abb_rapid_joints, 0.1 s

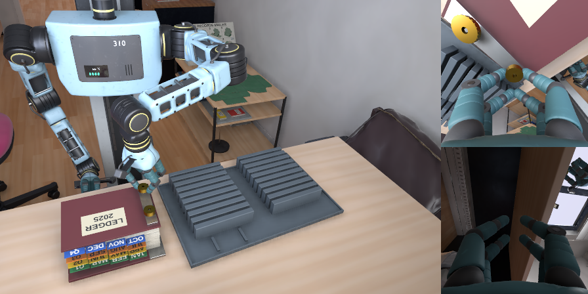R joints -34 8 -30 70 20 67 -30, 267 -111 622, 98 15 13, -15 12 98, 16, tips 19 -16 131, 19 17 131, -19 16 131, -19 -16 131. L joints 97 22 -101 87 -79 89 -63, 468 74 858, -11 8 -99, -59 -81 0, 19, tips 19 17 131, 19 -18 131, -19 -6 127, -19 6 127. Torso joints 601. Base. Camera 1111 73 1438, -77 23 -59, 25 97 6
T_ROB_R: MoveAbsJ [-34.4,8.2,-29.9,70.3,20.4,66.9,-30.0], vmax, fine, tool0;
T_ROB_R: g_MoveTo 16.2;
T_ROB_R: Set_thumb [18.9,-15.9,131.2];
T_ROB_R: Set_index [18.6,16.5,131.1];
T_ROB_R: Set_middle [-18.6,15.7,130.9];
T_ROB_R: Set_ring [-18.6,-16.1,131.0];
T_ROB_L: MoveAbsJ [97.0,22.2,-101.1,87.1,-79.4,89.1,-62.6], vmax, fine, tool0;
T_ROB_L: g_MoveTo 19.4;
T_ROB_L: Set_thumb [19.3,17.3,130.9];
T_ROB_L: Set_index [18.6,-18.3,131.0];
T_ROB_L: Set_middle [-18.6,-5.8,127.2];
T_ROB_L: Set_ring [-18.6,6.1,127.2];
Set_torso [600.6];
Set_base [0.0,0.0,0.0];

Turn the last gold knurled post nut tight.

T_ROB_R: g_MoveTo 16.7;
T_ROB_R: Set_thumb [19.0,-16.1,131.2];
T_ROB_R: Set_index [18.6,16.4,131.2];
T_ROB_R: Set_middle [-18.6,15.8,130.9];
T_ROB_R: Set_ring [-18.6,-16.0,131.1];
T_ROB_L: MoveAbsJ [97.1,21.9,-100.9,88.2,-84.0,90.0,-96.4], vmax, fine, tool0;
T_ROB_L: g_MoveTo 5.0;
T_ROB_L: Set_thumb [19.0,3.4,125.6];
T_ROB_L: Set_index [18.6,1.7,122.3];
T_ROB_L: Set_middle [-18.6,1.4,123.9];
T_ROB_L: Set_ring [-18.6,-1.3,123.8];
